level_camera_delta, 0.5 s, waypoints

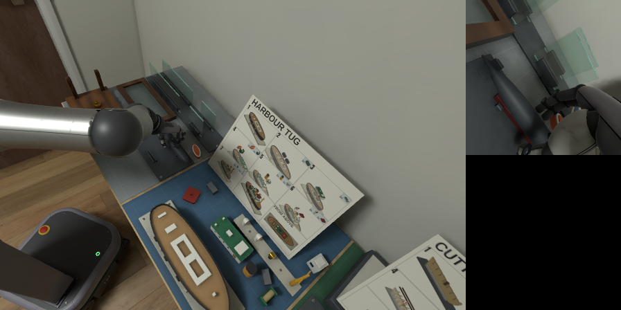R -113 731 573, 10 99 -12, 78 0 62, 42, tips 12 12 104, 20 66 105, 5 67 105, -8 34 55. Base. Camera 1565, 12 80 59, 99 -15 0

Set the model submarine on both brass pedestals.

R500500500500500500485t500508500i500491500m500491500r500500499 B500500500
